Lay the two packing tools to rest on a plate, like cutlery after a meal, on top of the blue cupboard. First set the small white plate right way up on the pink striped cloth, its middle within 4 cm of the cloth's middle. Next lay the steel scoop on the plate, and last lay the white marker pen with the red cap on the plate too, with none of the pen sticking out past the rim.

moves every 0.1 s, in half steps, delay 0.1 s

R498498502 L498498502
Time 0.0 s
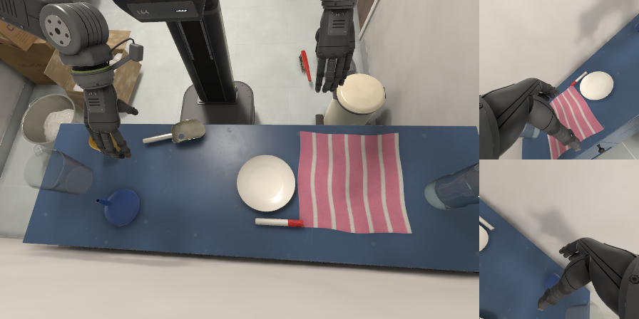C571 R432611305500600500495500400081t513490603i518589604m503590605r489590602l476588586e366557365 L532611339500600500505500600080t513510603i518411604m503410605r489410602l476412586e555572434

R498492502 L498492502
R498478502e502482500 L498478502e502482498
R496462503e502464500 L498462502e500464498
R496450503e500450498 L496450503e500450498
R496452503e500452498 L497450505e502450498
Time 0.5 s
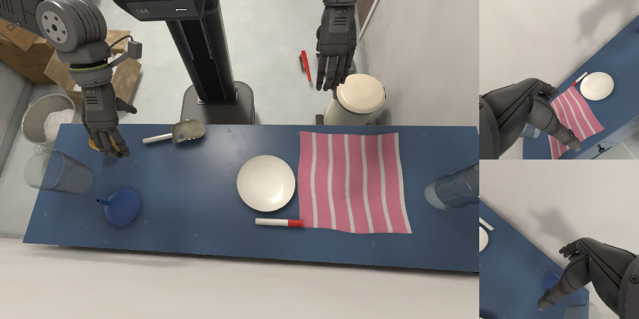C571 R432609305500600500495500400081t513490603i518589604m503590605r489590602l476588586e366555365 L532609339500600500505500600080t513510603i518411604m503410605r489410602l476412586e555570434

R498464502e502464498 L496464503e502464498
L498480502
R498492502
hold
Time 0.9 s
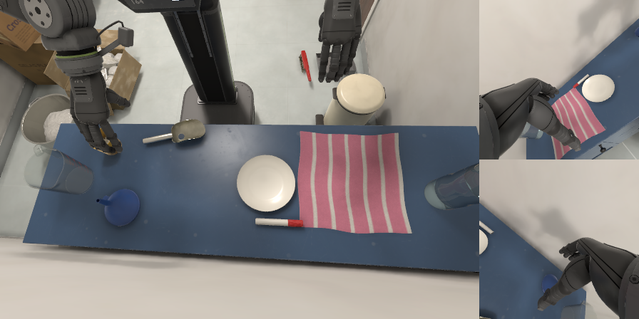C571 R432603305500600500495500400081t513490603i518589604m503590605r489590602l476588586e366548365 L532603339500600500505500600080t513510603i518411604m503410605r489410602l476412586e555563434

hold
hold
L499500504500502498500
L503510504501508496500
L507528505503518493500e511526494
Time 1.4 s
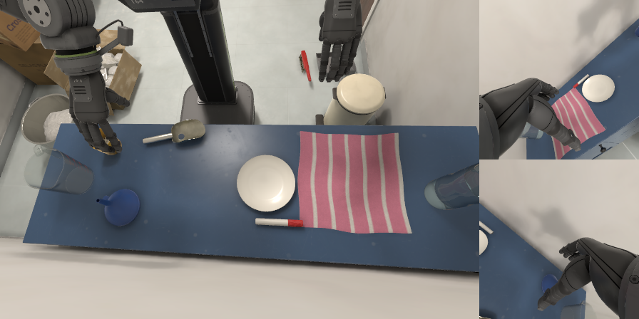C571 R432602305500600500495500400081t513490603i518589604m503590605r489590602l476588586e366548365 L532602339500600500505500600080t513510603i518411604m503410605r489410602l476412586e555563434

L509550505506532489500e520548487
L509572503507550483500e527570479
L502594500508568476500e529584467
L487612494507588470500e526590451
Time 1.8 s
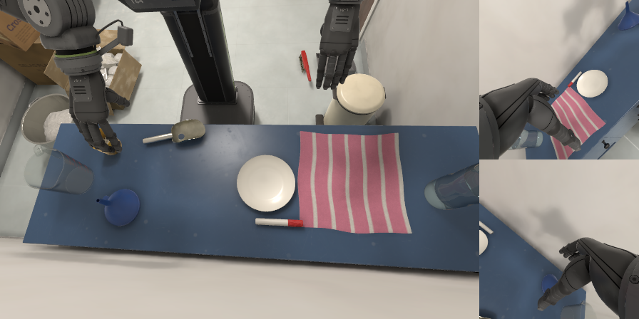C571 R432602305500600500495500400081t513490603i518589604m503590605r489590602l476588586e366548365 L534611340507600503523496597080t513510603i518411604m503410605r489410602l476412586e557569433

L469624487506606463500e523596433
L448628478505624457500e518594412
L430624469502642451500e511586397
L415616463497656448500e499572383
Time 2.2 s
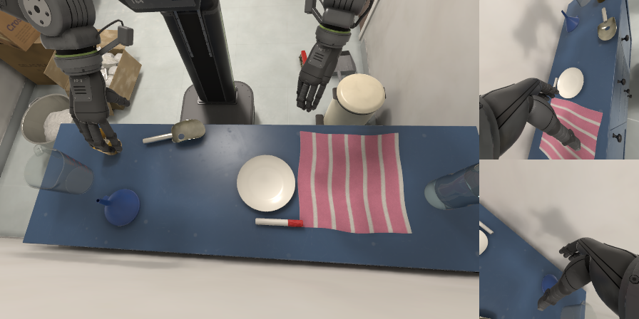C571 R432602305500600500495500400081t513490603i518589604m503590605r489590602l476588586e366548365 L531630337526597497570484570080t513510603i518411604m503410605r489410602l476412586e561583425

Re502500500 L408602458495664444500e489552374
L408586458493668442500e481532371
Re504498499 L416568459492668439500e471506373
Re502500500 L427552463494664436500e466484380
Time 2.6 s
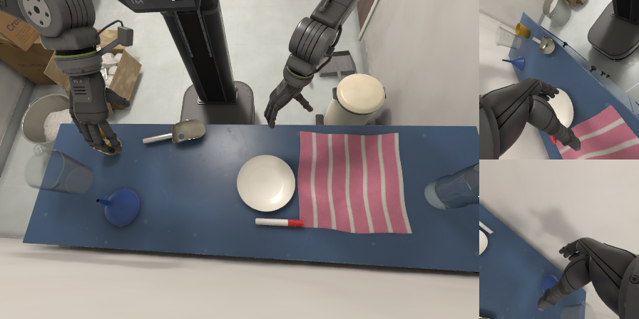C571 R432602305500600500495500400081t513490603i518589604m503590605r489590602l476588586e366548365 L518645329537586466591460497080t513510603i518411604m503410605r489410602l476412586e561593407

Re500502500 L446538468496648440500e463470397
L463524474499628445500e464460415
L479514481502606453500e469460434
L488506486504582463500e473466450
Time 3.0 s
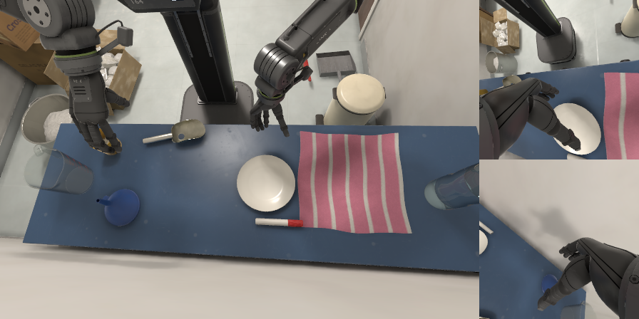C571 R431602305500600500495500400081t513490603i518589604m503590605r489590602l476588586e366548365 L509652323524575438547436440080t513510603i518411604m503410605r489410602l476412586e555590390

L494502491504556473500e480476465
L497500494501532484500e486482478
hold
hold
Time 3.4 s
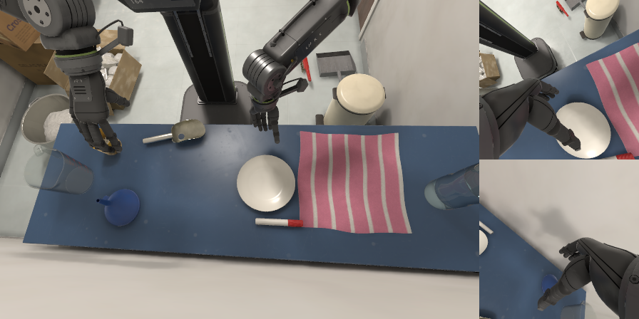C571 R432602305500600500495500400081t513490603i518589604m503590605r489590602l476588586e366547365 L508652321515573434517432429080t513510603i518411604m503410605r489410602l476412586e552585384

hold
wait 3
L497498505
hold
L497496505
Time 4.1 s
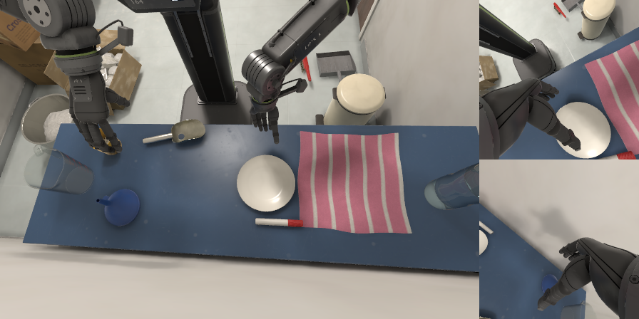C571 R432602305500600500495500400081t513490603i518589604m503590605r489590602l476588586e366548365 L508652321514573433516432429080t513510603i518411604m503410605r489410602l476412586e552585383

hold
hold
hold
L481526495t500499500i500501500m500501500r500501500l500501500
L464558488t500494501i500506501m500507500r500507500l500505503
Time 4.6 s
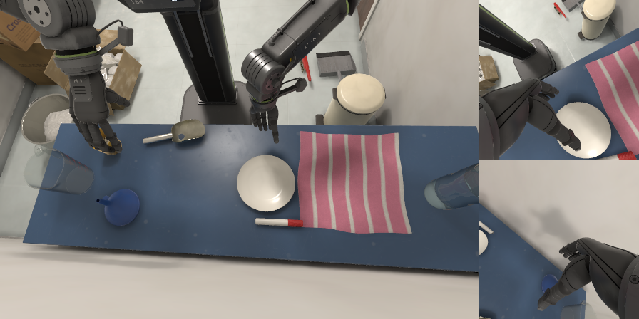C571 R432602305500600500495500400081t513490603i518589604m503590605r489590602l476588586e366548365 L508652321514573433516432429080t513510603i518411604m503410605r489410602l476412586e552585384

L453590484t500489501i500512501m500512500r500512500l500508504
L450604482t500485501i500514501m500512500r500512500
L464596488t500487500i500512500m500512500r500512500l501507503
L477578496t500488500i500511500m500512500r500512500l501508502
